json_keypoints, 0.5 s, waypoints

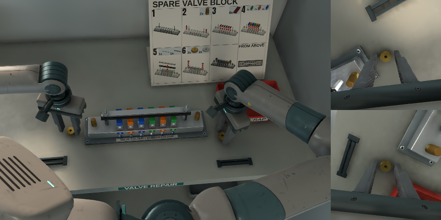R 458 -488 825, 1 0 -100, 96 28 1, 42. L 518 3 825, 0 0 -100, 32 95 0, 42. Base. Camera -112 -177 1854, 55 -11 -83, -11 -99 5
{"right": {"points": [457.6, -488.2, 945.0, 429.0, -496.8, 824.8, 488.0, -479.2, 825.2]}, "left": {"points": [518.2, 2.8, 945.3, 527.6, 31.7, 825.2, 508.0, -26.7, 825.4]}, "base": [0.0, 0.0, 0.000]}

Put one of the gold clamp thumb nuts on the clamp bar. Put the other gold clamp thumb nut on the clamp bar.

{"right": {"points": [457.5, -488.1, 935.0, 429.0, -496.8, 814.7, 488.0, -479.2, 815.2]}, "left": {"points": [517.7, 1.0, 935.3, 527.4, 29.7, 815.1, 507.8, -28.6, 815.4]}, "base": [0.1, 0.0, 0.000]}
